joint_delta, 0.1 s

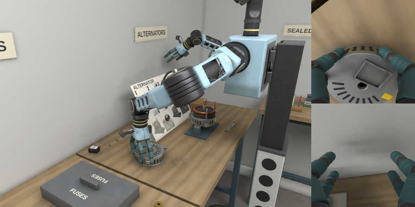R joints 54 63 -42 119 42 -77 141, 586 -300 330, 78 -9 -61, -11 -99 0, 87, tips 19 -52 131, 19 52 131, -19 52 131, -19 -52 131. L joints 34 84 -65 114 -109 65 2, 356 382 32, 0 0 -100, 86 -51 0, 51, tips 21 31 130, 19 -37 132, -19 -67 130, -19 66 131. Torso joints 791. Base. Camera -151 1065 565, 50 -79 -34, -85 -53 0

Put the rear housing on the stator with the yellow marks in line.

R499502501502501501501499t500500500i500501500m500500500r500499500 L508518510519516511499484t497473491i500551477m500565499r500432496 B500500500
